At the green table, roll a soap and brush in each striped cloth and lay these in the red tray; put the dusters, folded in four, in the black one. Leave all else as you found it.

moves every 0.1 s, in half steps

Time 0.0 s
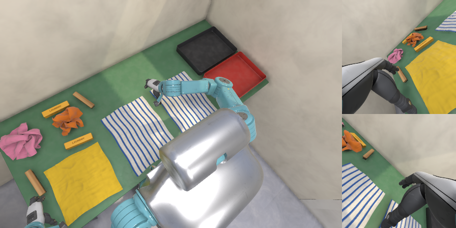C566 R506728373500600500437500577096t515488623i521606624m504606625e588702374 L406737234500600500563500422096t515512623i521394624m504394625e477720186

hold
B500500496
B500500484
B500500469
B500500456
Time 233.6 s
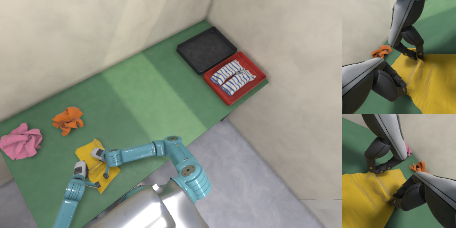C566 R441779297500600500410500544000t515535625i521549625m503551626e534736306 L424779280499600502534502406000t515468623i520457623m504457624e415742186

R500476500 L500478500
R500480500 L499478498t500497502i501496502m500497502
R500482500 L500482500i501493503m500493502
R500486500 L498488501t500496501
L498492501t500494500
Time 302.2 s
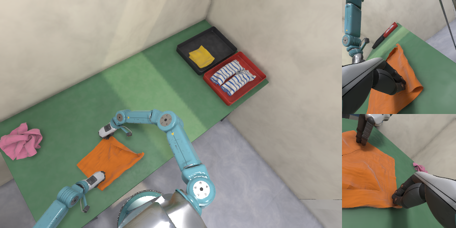C566 R445783328492600497408491462000t514542624i522548625m504548625e526698322 L446783268505600507437509423000t514459624i521451625m504453625e397721185

R505502534 L514500472
R505502534 L515500474
R507500535 L515502474
R507500535 L515502474
R506500536 L516500471
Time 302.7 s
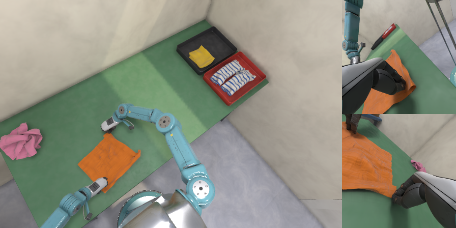C566 R446783337492600497408491462000t514542624i522548625m504548625e524701320 L449783262505600507437509423000t514459624i521451625m504453625e397722179

R505500534 L516500471t502491497
R504500532 L515500474
R504500529 L513502477
R503500523 L508500482
R502502512t501503499i499500500m500502500
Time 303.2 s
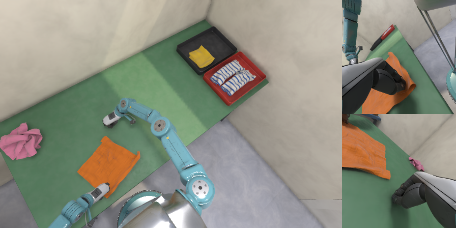C566 R448783345492600497408491462000t514542624i522548625m504548625e519705317 L453783255505600507437509423000t514459624i521451625m504453625e397723174

hold
Rt501502500
Rt501503499
hold
hold
Rm500499500
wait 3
Rt501503499i500499499
hold
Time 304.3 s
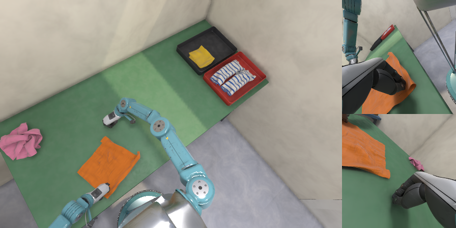C566 R448783345492600497408491462000t514541624i521550626m504549625e519705316 L453783255505600507437509423000t514459624i521451625m504453625e397723174

Rt501502499
hold
Ri500501500
Rt501503499i500501500
hold
hold
hold
hold
hold
hold
hold
Rt500503499
Ri501502500
hold
hold
hold
Ri500502500
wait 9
Ri501502500
hold
hold
Ri500503500
hold
hold
hold
hold
hold
hold
hold
Rt500502498
hold
Ri501502500
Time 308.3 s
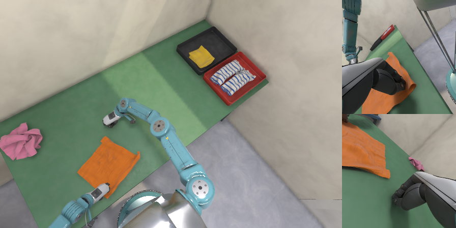C566 R448783345492600497408491462000t513539623i522548625m504549625e519705316 L453783255505600507437509423000t514459624i521451625m504453625e397723174

hold
hold
hold
Rt501503499e493490499
hold
R496494497500504500500 L502502499
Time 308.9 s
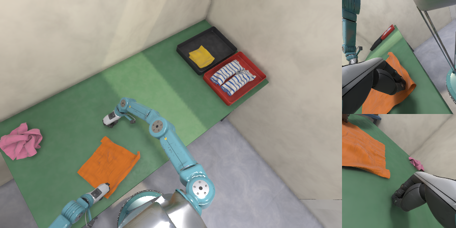C566 R447783345492600497408491462000t514539623i522548625m504549625e518704316 L453783255505600507437509423000t514459624i521451625m504453625e397723174

R494484489500512500500e523460526
R492472481501520497500
R493468470501528497500 L500502500
R489468458501532497500 L500504500
R487476450499534498500i500502500
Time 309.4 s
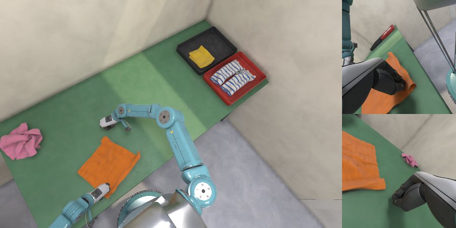C566 R445776338493600499402493484000t514539623i522548625m504549625e524689323 L453783255505600507437509423000t514459624i521451625m504453625e397723174

R487488443499534498500
R488496440499534498500
R489496449500528500500
R491496466500520500500e479476491
R498500479499514498500e494492497
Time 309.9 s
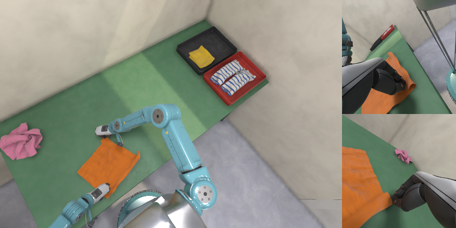C566 R442775326494600501401494509000t514539623i522548625m504549625e518675321 L453783255505600507437509423000t514458624i521451625m504453625e397723174

R498502480501512497500e497500499
R496500480499510498500
R497500481499510498500
R497498481500512500500i500503500
R494500467500518500500
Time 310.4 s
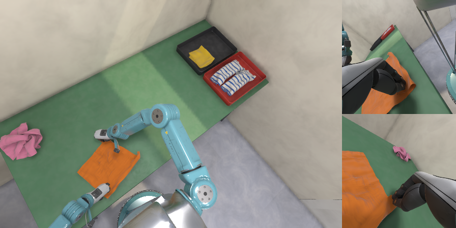C566 R442775320495600501402495520000t513539623i522548625m504549625e517675321 L453783255505600507437509423000t514458624i521451625m504453625e397723174

R489502454499526498500e488514495
R489512454499530498500e491530496
R491524466499528498500e494544497
R492530477500522500500e499554498
R492532486500518500500e504556498
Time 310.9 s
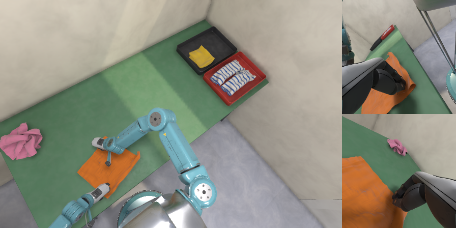C566 R439780311497600501409497542000t513539623i521548625m504549625e515684320 L453783255505600507437509423000t514458624i521451625m504453625e397723174

R498526496e509544500
R503518505500504500500e512530501
R508510514e519520506
R512506523i501503500
R516502525i501503500e526510511
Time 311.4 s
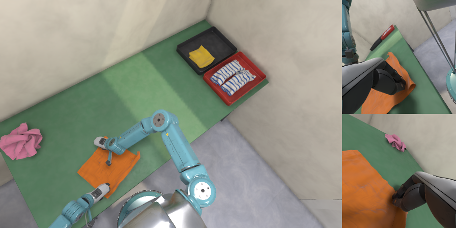C566 R441783314497600502411497546000t514539623i522548625m504549625e519691321 L453783255505600507437509423000t514458624i521451625m504453625e397723174

R517500527t501504500i500499500m500498500e531512511
R517500527t501508499i500496498m500497499
R515500528t502512497i499493497m500496498
R515500528t502512496i499492496m500496498
R517500527t502512496i498492497
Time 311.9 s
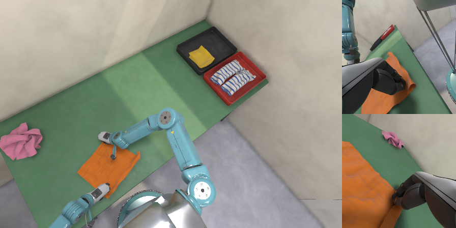C566 R445783320497600501411497545000t514541623i523547625m504548625e525692323 L453783255505600507437509423000t514458624i521451625m504453625e397723174

R517500527
R515500528
R515500528t503511497i497491496
R515500528
R515500528
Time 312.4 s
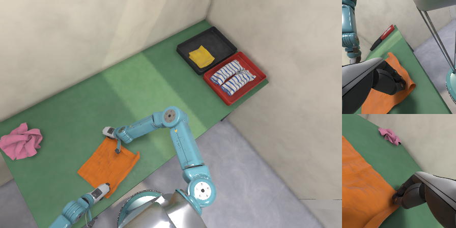C566 R450783328497600502411497545000t513542624i521547625m504548625e530691325 L453783255505600507437509423000t514458624i521451625m504453625e397723174

R516500525
R517500527
R515500528
R515502528e520504503
R517502527e520504503
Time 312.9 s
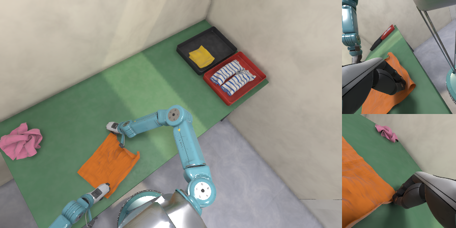C566 R454783336497600501411497545000t513542624i520548625m504548625e534690326 L453783255505600507437509423000t514458624i521452625m504453625e397723174

R517500527e515498503
R515496528501500502500e509492504
R515488524501496502500e514484506
R518476520501492502500e524482507
R517462516502488504500e533476507
